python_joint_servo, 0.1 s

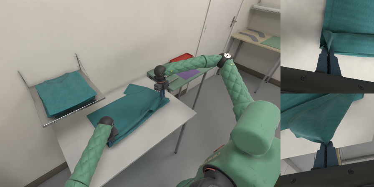R joints 112 42 -103 110 -60 92 -111, 662 -137 175, -27 2 -96, -6 -100 0, 3. L joints 105 66 -106 118 94 -85 47, 666 358 52, 0 0 -100, -7 -100 0, 3. Torso joints 461. Base. Camera 127 569 990, 56 -49 -67, -66 -75 0
right.servo_j([1.956, 0.738, -1.801, 1.915, -1.042, 1.607, -1.945])
right.gripper.move(0.003)
left.servo_j([1.828, 1.151, -1.844, 2.065, 1.637, -1.485, 0.827])
left.gripper.move(0.003)
torso.move(0.461)
base.move(0.000, 0.000, 0.000)

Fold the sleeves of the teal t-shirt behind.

right.servo_j([1.974, 0.766, -1.800, 2.013, -1.060, 1.574, -1.881])
right.gripper.move(0.001)
left.servo_j([1.825, 1.158, -1.844, 2.073, 1.634, -1.485, 0.828])
left.gripper.move(0.000)
torso.move(0.462)
